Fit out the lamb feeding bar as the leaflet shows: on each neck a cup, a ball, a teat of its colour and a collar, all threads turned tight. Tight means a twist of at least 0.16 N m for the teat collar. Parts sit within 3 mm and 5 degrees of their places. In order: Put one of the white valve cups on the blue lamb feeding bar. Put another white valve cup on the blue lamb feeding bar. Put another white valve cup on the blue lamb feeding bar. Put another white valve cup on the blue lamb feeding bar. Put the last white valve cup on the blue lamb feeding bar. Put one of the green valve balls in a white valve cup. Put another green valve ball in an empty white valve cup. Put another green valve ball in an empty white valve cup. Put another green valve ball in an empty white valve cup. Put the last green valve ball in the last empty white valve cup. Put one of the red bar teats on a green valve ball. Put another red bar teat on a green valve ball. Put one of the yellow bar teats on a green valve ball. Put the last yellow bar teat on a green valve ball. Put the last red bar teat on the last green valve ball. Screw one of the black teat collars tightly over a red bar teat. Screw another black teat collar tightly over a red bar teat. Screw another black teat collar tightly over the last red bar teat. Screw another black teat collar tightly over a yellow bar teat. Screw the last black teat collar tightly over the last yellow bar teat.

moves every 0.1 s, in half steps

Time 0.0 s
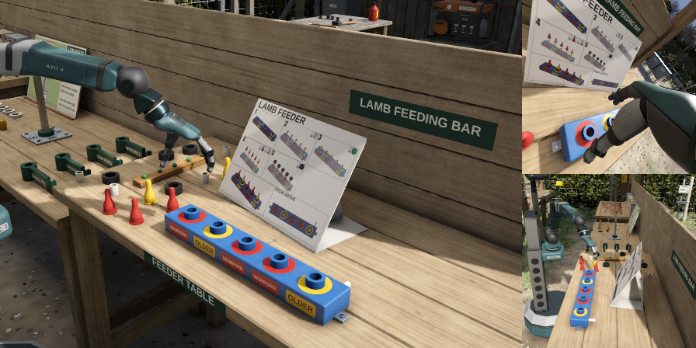C524 R456625549500600500599500489096t515488623i524605624m506606625e339564559

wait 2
Ri501500500
Ri502500500m501500500
Rm502500500
Rm502500500
hold
Ri501500500
hold
Rt500501500i500499500m500499500
R495494505t500511501i500485501m500488500
R485484512500498500500t500513501i500485501
R467486526500496500500t500514501i500487500m500488500
R447496543500492500500t500513500i500489500m500488500
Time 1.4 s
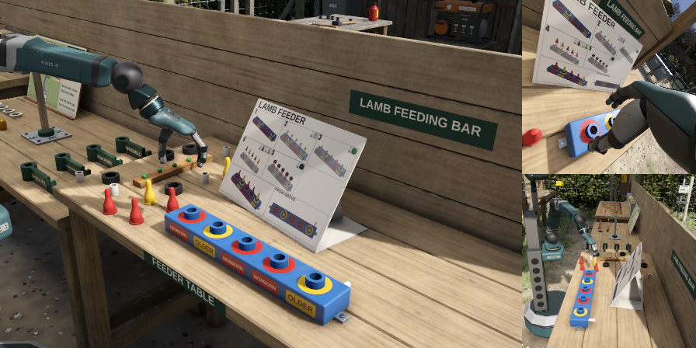C524 R451623553500600500600500491073t515503625i524589625m506593625e335562560

R430510555500490500500t500513500i500488500m500488500
R423520562500488500500t500512500i500489500m500488500
R421530564500488500500t500504500i500495500m500494500
R423532566500488502500t500503500i500497500m500495500
R423534566500486502500t500503500i500499500m500496500
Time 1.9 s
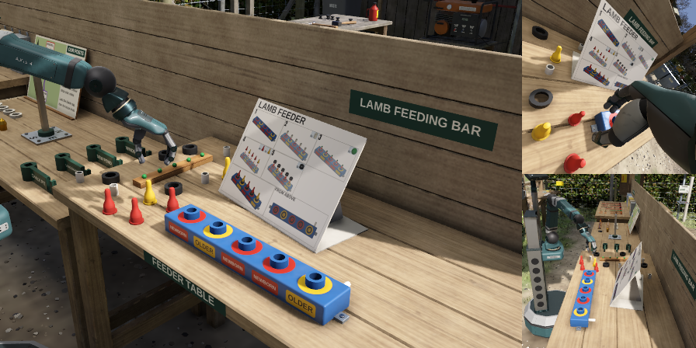C524 R431629569500600500600500502048t515515624i524577625m506579625e317556563

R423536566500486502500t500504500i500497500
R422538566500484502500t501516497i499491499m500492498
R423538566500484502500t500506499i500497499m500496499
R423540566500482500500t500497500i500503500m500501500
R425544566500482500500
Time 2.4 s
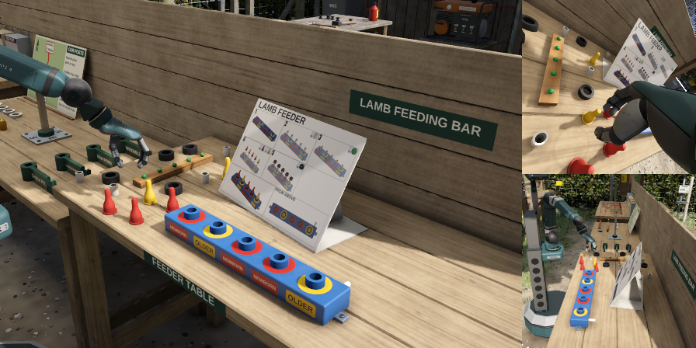C524 R410640585501600500598499518038t515521624i523574625m506574625e302555563

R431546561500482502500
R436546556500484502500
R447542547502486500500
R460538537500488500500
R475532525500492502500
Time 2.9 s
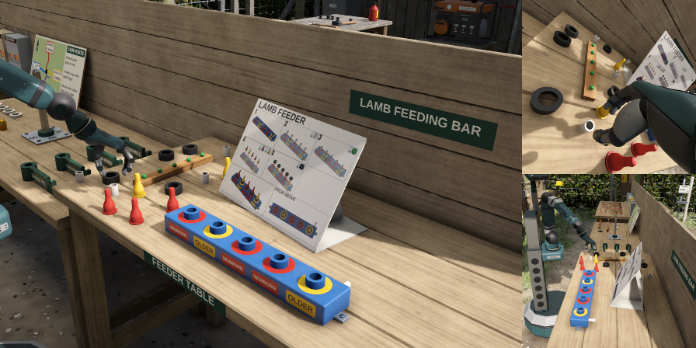C524 R396651597501600499595500531043t515518624i523576625m506576625e296555562

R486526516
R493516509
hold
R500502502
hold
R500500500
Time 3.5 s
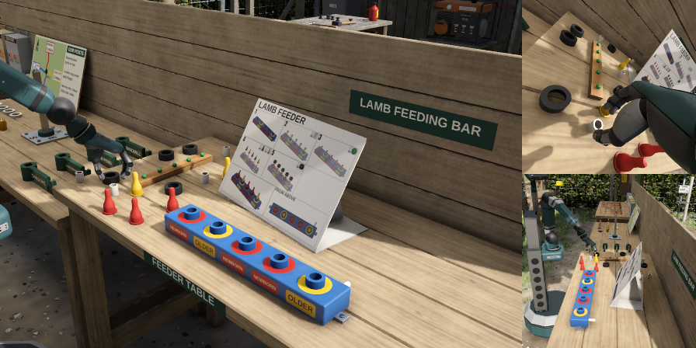C524 R395654598500600500595500531043t515518624i523576625m506576625e298555562

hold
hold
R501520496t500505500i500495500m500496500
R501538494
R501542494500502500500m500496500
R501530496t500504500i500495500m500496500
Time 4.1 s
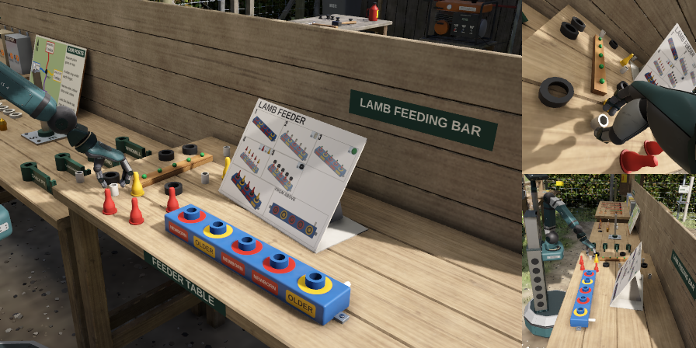C524 R395661597500600500595500530034t515522624i523571625m506572625e301555563

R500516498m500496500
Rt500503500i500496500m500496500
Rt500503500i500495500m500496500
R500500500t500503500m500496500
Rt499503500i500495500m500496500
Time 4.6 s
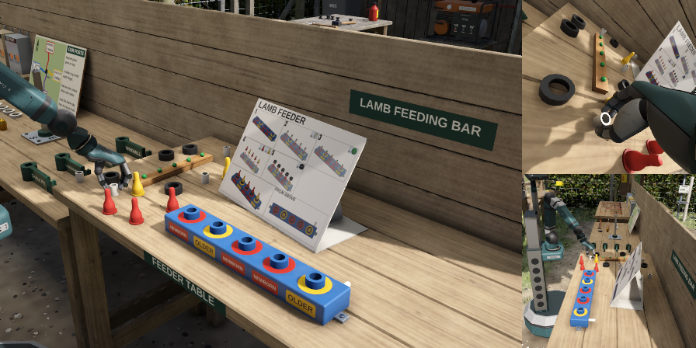C524 R395662597500600500595500530024t516526624i523565625m506566625e303555564

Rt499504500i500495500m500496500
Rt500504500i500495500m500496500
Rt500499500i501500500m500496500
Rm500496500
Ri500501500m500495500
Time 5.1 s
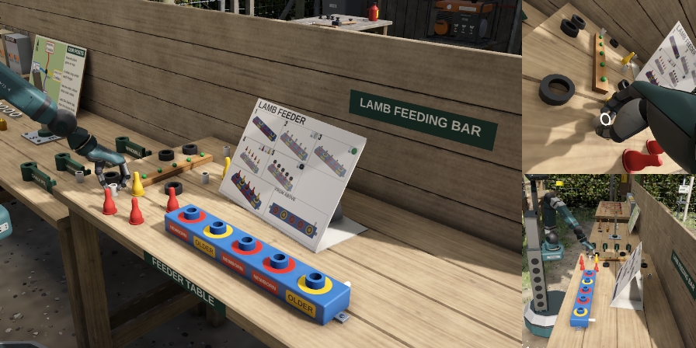C524 R395662597500600500595500530020t515526624i524562626m506560625e303555564

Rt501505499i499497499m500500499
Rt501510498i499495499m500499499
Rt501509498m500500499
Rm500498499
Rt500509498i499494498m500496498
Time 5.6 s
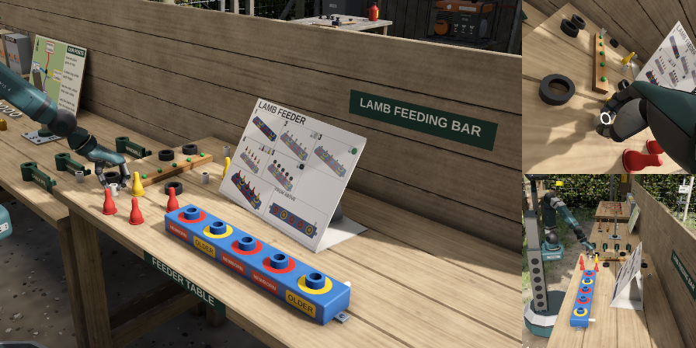C524 R395662597500600500595500530017t515529624i524562626m506560625e303555564

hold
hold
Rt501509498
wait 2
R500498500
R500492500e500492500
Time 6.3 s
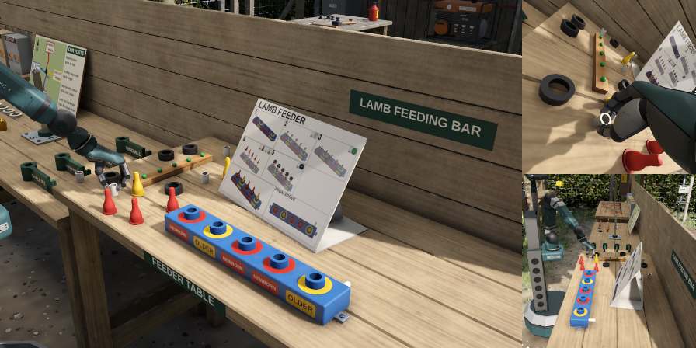C524 R395662597500600500595500530016t514529624i524561625m506560625e303555564

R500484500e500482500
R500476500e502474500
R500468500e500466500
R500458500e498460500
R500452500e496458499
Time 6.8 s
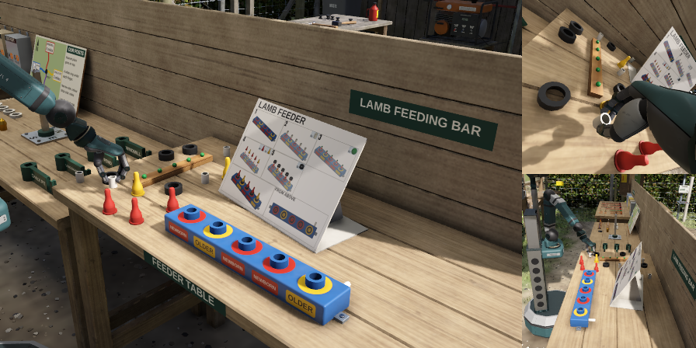C524 R395654597500600500595500530016t514529624i524561625m506560625e303547564

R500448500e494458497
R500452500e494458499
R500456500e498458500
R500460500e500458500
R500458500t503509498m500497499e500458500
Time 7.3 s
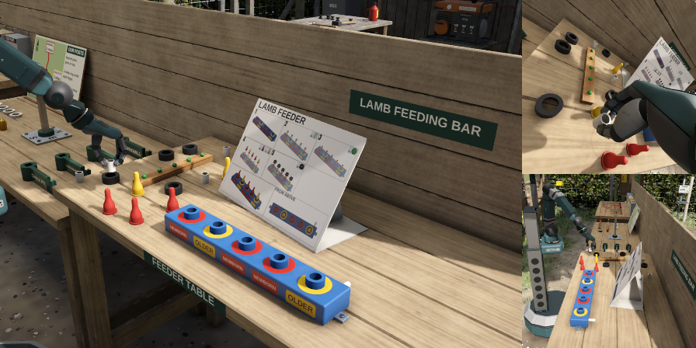C524 R395642597500600500595500530016t514529624i524561625m506560625e302536563

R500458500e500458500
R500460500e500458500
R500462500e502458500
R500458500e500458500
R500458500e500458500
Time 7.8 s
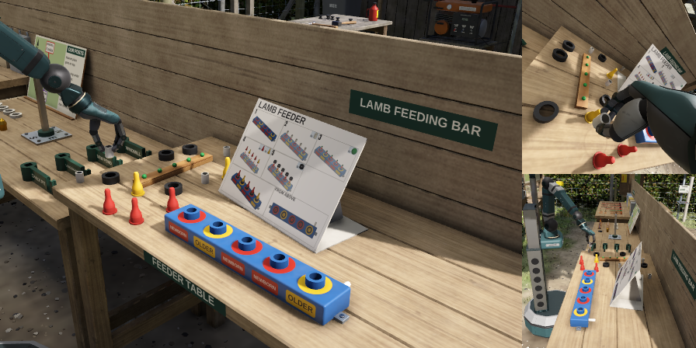C524 R395632597500600500595500530017t516529624i524561625m506560625e302525563

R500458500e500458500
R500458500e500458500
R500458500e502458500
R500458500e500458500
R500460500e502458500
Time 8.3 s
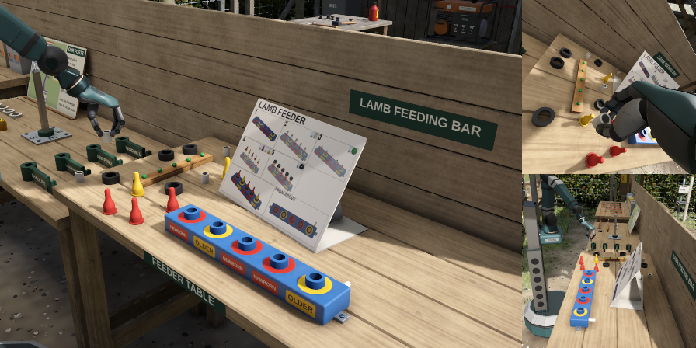C524 R395619597500600500595500530017t516529624i524561625m506560625e302514563

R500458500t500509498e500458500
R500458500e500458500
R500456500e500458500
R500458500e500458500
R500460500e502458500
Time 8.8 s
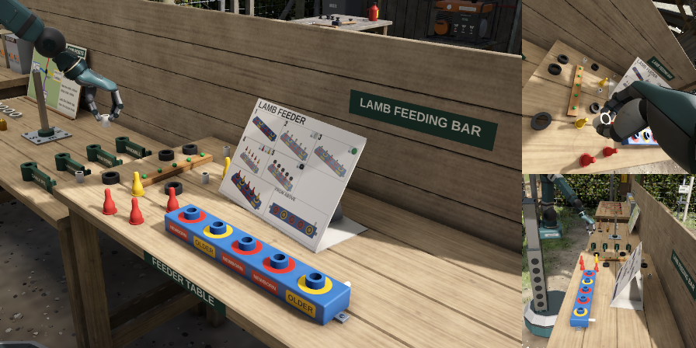C524 R395608597500600500595500530017t515529624i524561625m506560625e302502563

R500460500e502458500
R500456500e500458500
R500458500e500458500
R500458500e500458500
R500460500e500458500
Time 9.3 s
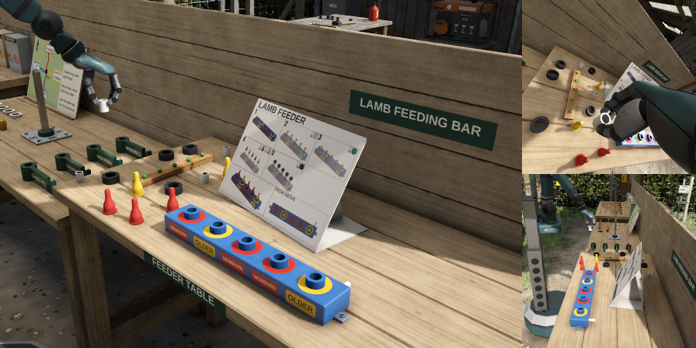C524 R395597597500600500595500530017t514529624i524561625m506560625e302491563

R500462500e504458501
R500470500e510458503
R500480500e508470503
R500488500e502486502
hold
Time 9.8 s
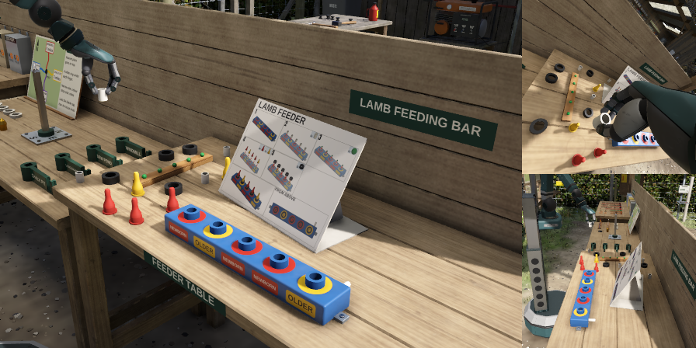C524 R395590597500600500595500530017t514529624i524561625m506560625e303482564

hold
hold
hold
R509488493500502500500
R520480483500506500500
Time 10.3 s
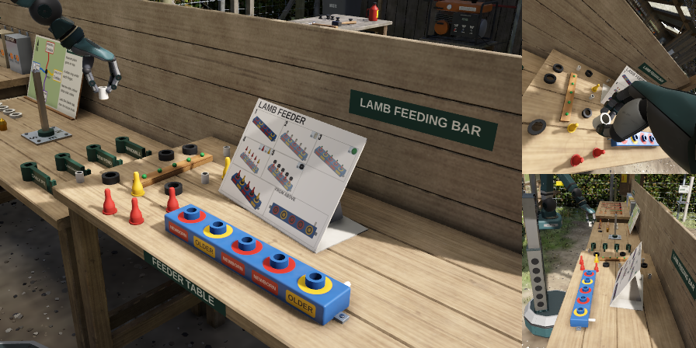C524 R396588596500600500596500529017t514529624i524561625m506560625e303482564

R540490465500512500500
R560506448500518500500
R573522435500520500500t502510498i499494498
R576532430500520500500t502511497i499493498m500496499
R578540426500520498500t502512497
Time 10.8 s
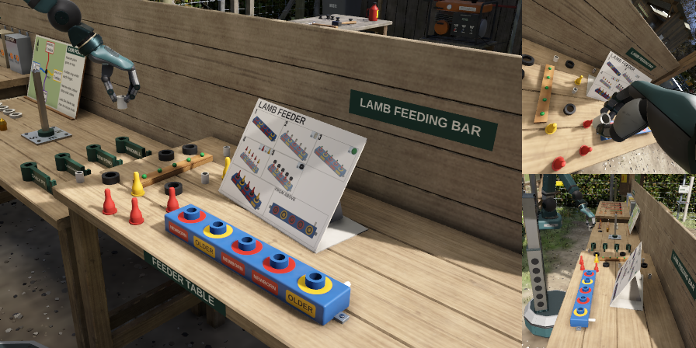C524 R413593582499600500599501513016t515529624i524561625m506560625e315484565

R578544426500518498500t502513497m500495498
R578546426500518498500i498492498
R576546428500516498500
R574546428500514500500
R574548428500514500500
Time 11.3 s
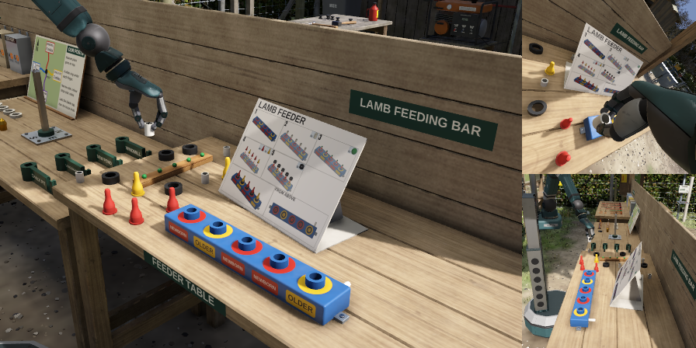C524 R433605564499600500600501498016t515529624i524561626m507560625e338491563

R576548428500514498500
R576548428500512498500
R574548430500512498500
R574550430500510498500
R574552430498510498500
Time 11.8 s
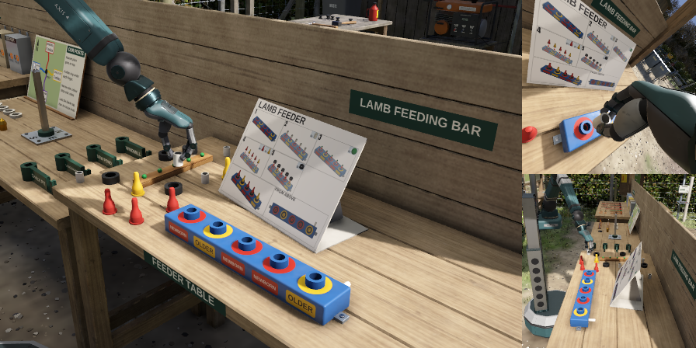C524 R453618546499600500599501486016t515529624i524561626m507560625e358505556

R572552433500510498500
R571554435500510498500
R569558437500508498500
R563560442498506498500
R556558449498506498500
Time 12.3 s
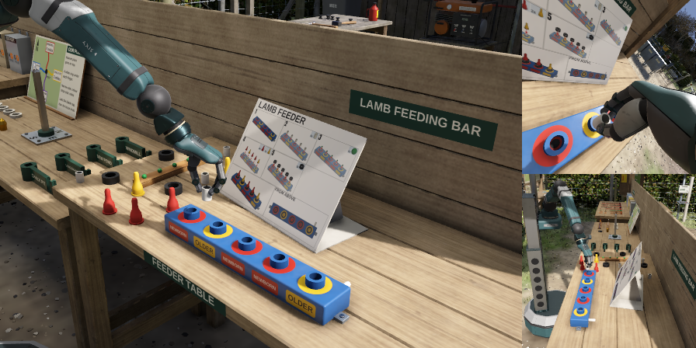C524 R471633530499600500598501479016t515529624i524561626m507560625e373525548

R542554463
R527550474500504498500
R514538486
R505526495t502508498i499494498m499497499
R502512500
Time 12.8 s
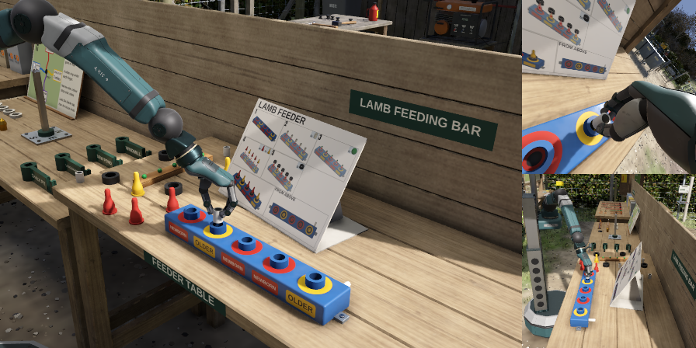C524 R477644525500600500597500477016t515529624i524561626m506560625e379538545

R500504500
hold
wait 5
R498502498
R498504498
R500508500
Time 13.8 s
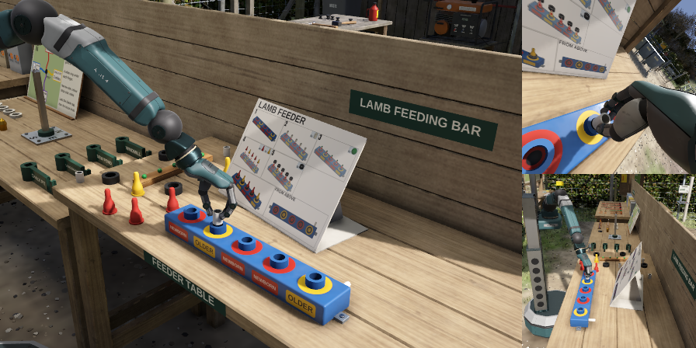C524 R476644525500600500597500477016t515529624i524561626m506560625e379539544

R502510500
R500512500
R500510500
R500510500
R500510500
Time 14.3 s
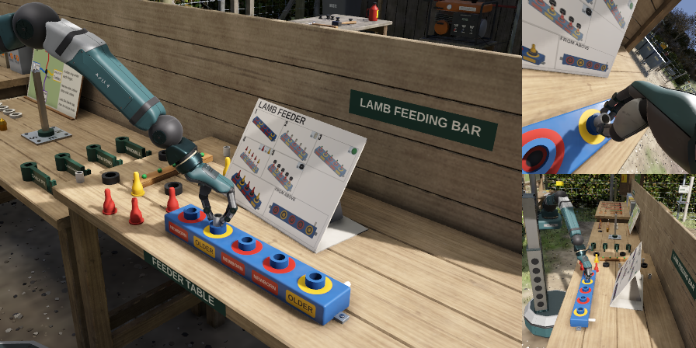C524 R477648525500600500597500477016t515529624i524561626m506560625e379541544

R500512500
R500508500
R500504500
hold
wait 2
Rt500504499i499497499m500499500
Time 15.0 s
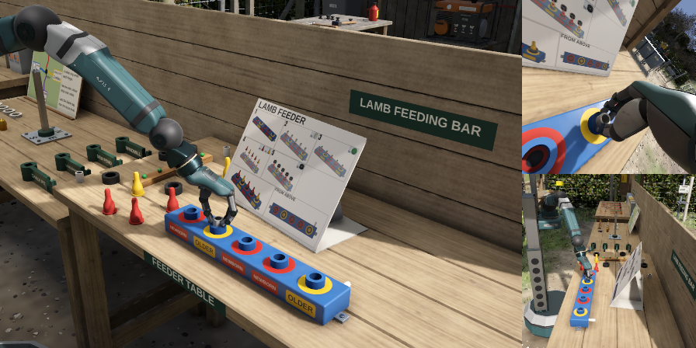C524 R477649525500600500597500477016t515529624i524561626m506560625e380542544

Rt501500500i500499500m500499500
Rt500498500i500502500m500502500
Rt500496500i500504500m500504500
Rt500494500i500509500m500509500
Rt500496500i500507500
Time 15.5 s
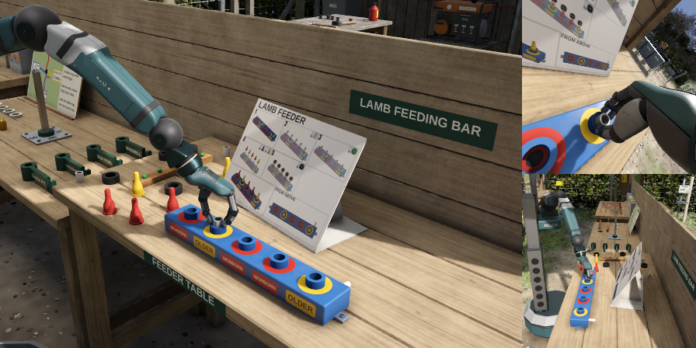C524 R477649525500600500597500477026t515524625i524566626m506564625e380542544

Rt500499500
Rt500501500i500501500m501502500
Rt500502500
hold
hold
R498484500t500493500i500507500m500507500
